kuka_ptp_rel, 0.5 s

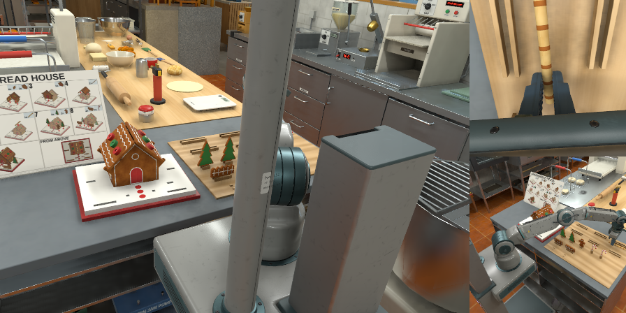R joints 25 74 -32 34 32 76 42, 659 -402 39, 1 0 -100, -100 -8 -1, 11. Torso joints 572. Base. Camera -429 406 603, 75 -47 -46, -50 -87 8

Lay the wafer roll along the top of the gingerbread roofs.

PTP_REL {A1 -13.99, A2 -18.56, A3 -1.44, A4 31.91, A5 -2.14, A6 -10.23, A7 -15.16}
GRIP(10.6)
SET_torso({t1 -0.8})
